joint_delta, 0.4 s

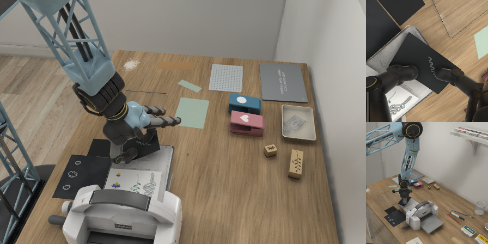R joints 35 61 22 131 6 -14 -85, 515 -26 835, 17 25 -95, 57 77 31, 30, tips 0 -28 158, 30 115 165, 0 25 159, -30 120 161. Torso joints 691. Camera 735 -637 1557, -12 70 -70, 99 15 -1

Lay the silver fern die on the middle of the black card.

R500500500500500500500480t500510496i500497502m500486494r500497502
